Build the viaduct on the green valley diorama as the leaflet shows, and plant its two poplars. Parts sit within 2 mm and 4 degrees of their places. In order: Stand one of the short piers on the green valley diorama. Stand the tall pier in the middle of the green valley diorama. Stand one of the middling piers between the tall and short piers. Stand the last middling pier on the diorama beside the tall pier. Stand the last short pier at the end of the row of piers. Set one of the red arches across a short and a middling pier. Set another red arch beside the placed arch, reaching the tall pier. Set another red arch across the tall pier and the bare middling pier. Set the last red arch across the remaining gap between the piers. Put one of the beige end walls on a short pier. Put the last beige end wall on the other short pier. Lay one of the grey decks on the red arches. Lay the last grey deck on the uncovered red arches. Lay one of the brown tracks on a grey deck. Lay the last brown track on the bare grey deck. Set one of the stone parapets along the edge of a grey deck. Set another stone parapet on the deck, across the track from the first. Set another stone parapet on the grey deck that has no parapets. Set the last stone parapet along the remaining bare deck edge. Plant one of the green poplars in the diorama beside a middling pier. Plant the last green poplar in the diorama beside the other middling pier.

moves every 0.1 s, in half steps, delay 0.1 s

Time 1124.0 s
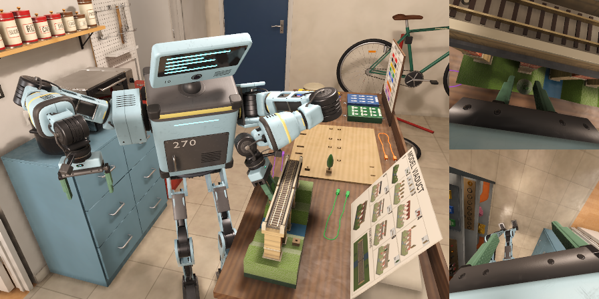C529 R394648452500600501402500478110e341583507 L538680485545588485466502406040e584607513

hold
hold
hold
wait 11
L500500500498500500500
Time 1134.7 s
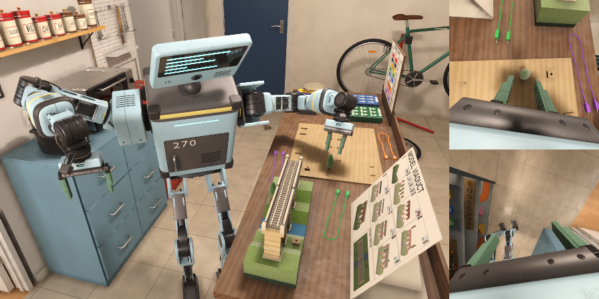C529 R394648452500600501402500478110e341584507 L607676548473587458416500554043e578650631

L486542478500500498500e498516494
L486546478
L488540482
L492528488
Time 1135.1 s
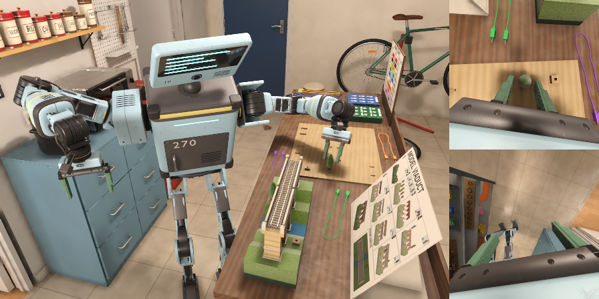C529 R394648452500600501402500478110e341584507 L604685544474587458416500554043e578653630

L496516494
L498506496
hold
hold
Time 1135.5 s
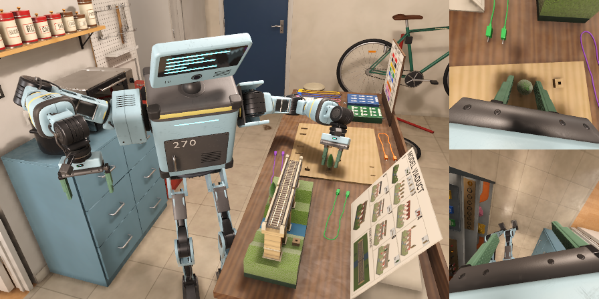C529 R394648452500600501402500478110e341584507 L603688542474587458416501554043e578653630

L500500500500500500460
L500500500500500500460
L500500500500500500462
hold
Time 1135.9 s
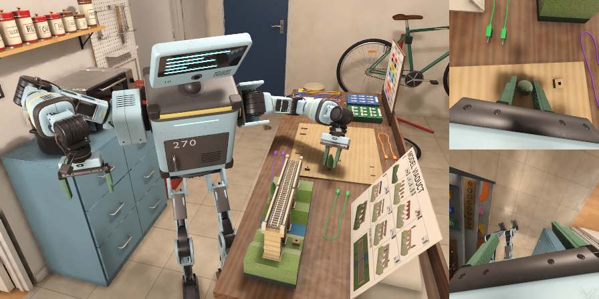C529 R394648452500600501402500478110e341584507 L603688542474587458416501554025e578653630

hold
hold
L500488500
L500472498e506498496
L494450488e516490490
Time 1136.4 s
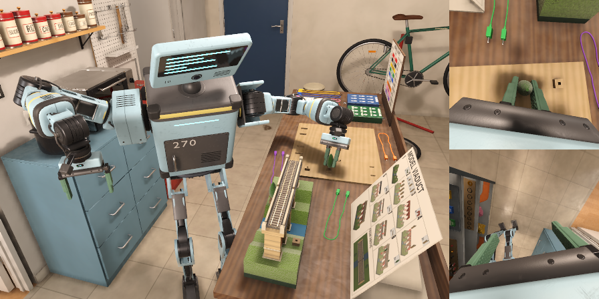C529 R394648452500600501402500478110e341584507 L603686542474587458416501554025e579652630

L488434474e528486480
L478438454500506500500e542480466
L471454438500514502500e552476456
L469472438500524502500e552476452
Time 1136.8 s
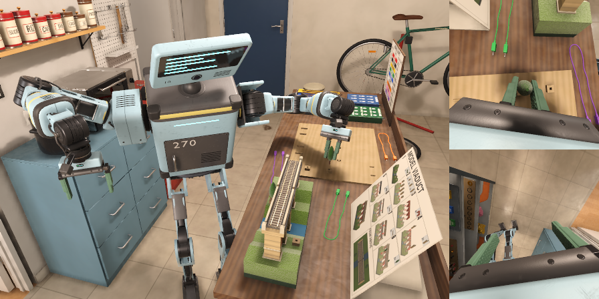C529 R394648452500600501402500478110e341584507 L600674535473587459418501557025e587648623

L470484444500530500500e548476450
L465490434498534500500e550472442
L459492420498536500500e555462426
L455494410500534500500e557452410
